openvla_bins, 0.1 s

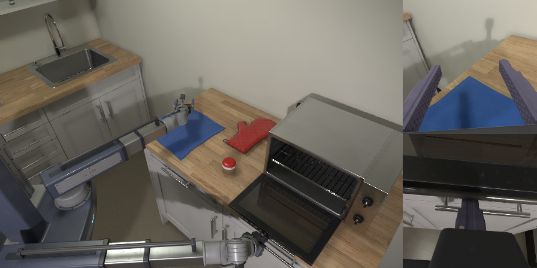R 237 394 1082, 54 15 83, 72 43 -54, 0. L -92 -185 1619, 4 -45 89, 100 -2 -5, 80. Camera 1905, -5 -76 -65

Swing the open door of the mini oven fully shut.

128 119 122 137 134 121 1 128 128 128 128 128 128 255
